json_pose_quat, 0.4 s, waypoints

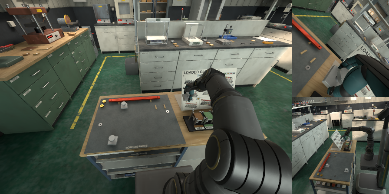R 459 -137 224, 0 0 -100, 100 -7 0, 45, tips 13 10 104, 18 67 106, 3 68 105. Base. Camera 23 150 632, 74 -8 -67, -10 -99 0
{"arm": {"position": [0.459, -0.137, 0.224], "rotation": [0.001, 0.733, 0.681, 0.002], "gripper": 0.045, "thumb": [0.013, 0.010, 0.104], "index": [0.018, 0.067, 0.106], "middle": [0.003, 0.068, 0.105]}, "base": [0.000, 0.000, 0.000]}

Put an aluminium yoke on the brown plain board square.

{"arm": {"position": [0.431, -0.223, 0.161], "rotation": [0.003, 0.728, 0.685, -0.001], "gripper": 0.030, "thumb": [0.015, 0.027, 0.102], "index": [0.017, 0.055, 0.104], "middle": [0.004, 0.062, 0.104]}, "base": [0.000, 0.001, 0.000]}
